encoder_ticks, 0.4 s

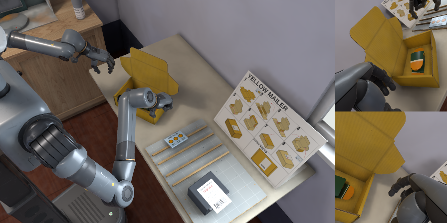R joints 10 31 -27 123 9 -85 41, 529 -174 996, 1 0 -100, 100 -1 1, 45, tips 17 4 121, 27 88 123, 6 44 75, -13 41 66. L joints 20 77 -40 132 50 -49 28, 493 188 1004, 1 0 -100, -82 57 -1, 36, tips 16 -20 123, 26 -73 124, 6 -73 124, -15 -73 121. Torso joints 757. Base. Camera 21 -731 2019, 41 42 -81, 71 -70 0
2161,2397,1738,3449,2150,1079,2513,45,17,4,121,27,88,123,6,44,75,-13,41,66,2273,2921,1591,3553,2619,1494,2369,36,16,-20,123,26,-73,124,6,-73,124,-15,-73,121,757,0,0,2048

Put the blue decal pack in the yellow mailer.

2161,2397,1738,3449,2150,1079,2513,93,17,-12,122,29,104,124,6,103,126,-13,41,66,2273,2922,1591,3553,2619,1494,2369,36,16,-20,123,26,-73,124,6,-73,124,-15,-73,121,757,0,0,2048
